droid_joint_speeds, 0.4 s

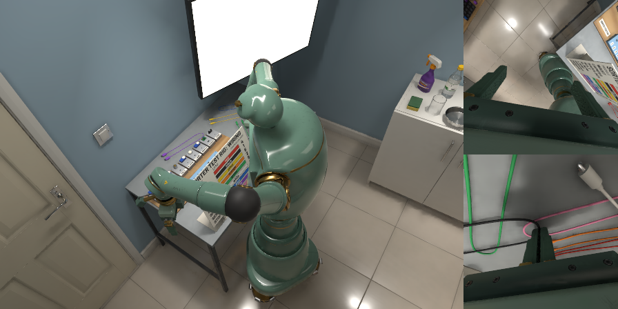R joints 8 85 -73 85 122 -50 30, 90 -537 24, -34 22 -92, -56 -83 1, 2. L joints -9 145 20 113 164 -84 55, 378 287 500, 0 0 -100, 0 -100 0, 110. Torso joints 416. Base. Camera 76 837 1487, 9 -64 -77, -99 -3 -10

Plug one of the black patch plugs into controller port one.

[-0.03, 0.04, -0.01, -0.03, 0.06, -0.02, -0.16, 1.00, 0.00, 0.00, 0.00, 0.00, 0.00, 0.00, 0.00, 0.00, 0.000, 0.000, 0.000, 0.000]
